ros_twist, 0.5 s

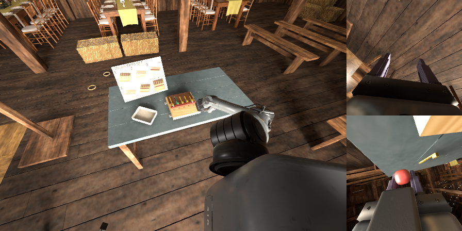R -31 -774 66, -55 -58 -60, 67 -74 10, 32. L 480 108 54, 24 -8 -97, -87 42 -25, 73. Head -80 53. Camera 173 -73 819, 11 -59 -80, -98 -18 0

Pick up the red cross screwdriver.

right_twist: {linear: {x: 0.277, y: 0.044, z: 0.118}, angular: {x: -0.38, y: -0.99, z: 0.18}}
right_gripper: {position: 0.000}
left_twist: {linear: {x: 0.131, y: -0.135, z: 0.127}, angular: {x: 0.57, y: -0.74, z: -1.78}}
left_gripper: {position: 0.044}
head: {pan: 0.00, tilt: 0.00}
